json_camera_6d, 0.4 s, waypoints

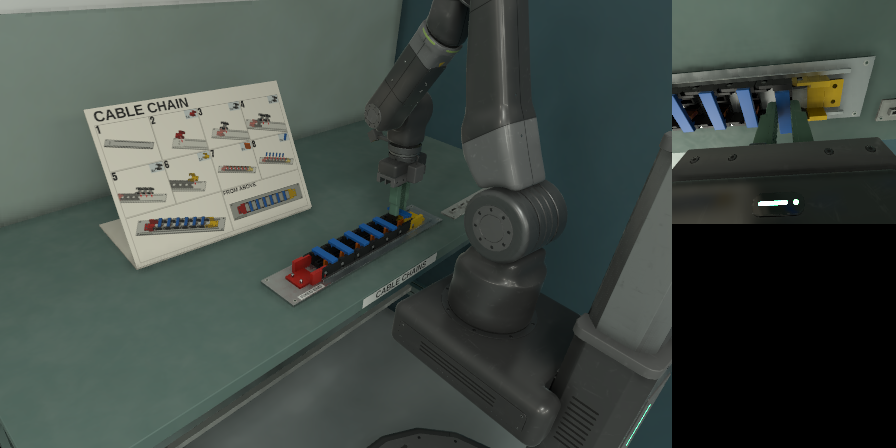R 136 -36 1118, -4 87 49, 69 -33 64, 15. Base. Camera 593, 8 -85 -52
{"arm": {"position": [0.136, -0.036, 1.118], "rotation": [-0.723, -0.362, 0.589, 0.690, -0.330, 0.644], "gripper": 0.015}, "base": [0.000, 0.000, 0.000]}

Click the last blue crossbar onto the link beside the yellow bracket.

{"arm": {"position": [0.135, -0.033, 1.120], "rotation": [-0.722, -0.363, 0.589, 0.691, -0.328, 0.645], "gripper": 0.000}, "base": [0.000, 0.000, 0.000]}
